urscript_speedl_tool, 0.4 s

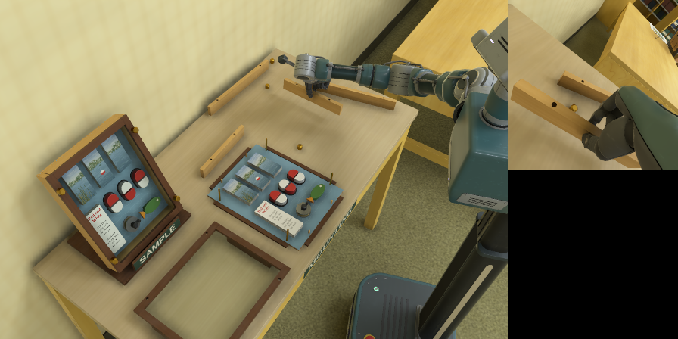R 217 1240 1385, 0 100 1, 60 -1 80, 3, tips 15 34 124, 16 58 125, 7 45 63, -10 43 56, -22 41 51. Base. Camera 1326, 0 77 63, 100 0 0

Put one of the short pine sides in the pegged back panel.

speedl(in_tool([-0.129, -0.185, -0.085, -0.01, 0.01, -0.67]), a=5)
rq_move(254)
set_thumb([0.000, 0.000, 0.000])
set_index([0.000, 0.000, 0.000])
set_middle([0.000, 0.000, 0.000])
set_ring([0.000, 0.000, 0.000])
set_little([0.000, 0.000, 0.000])
set_base([0.000, 0.000, 0.000])
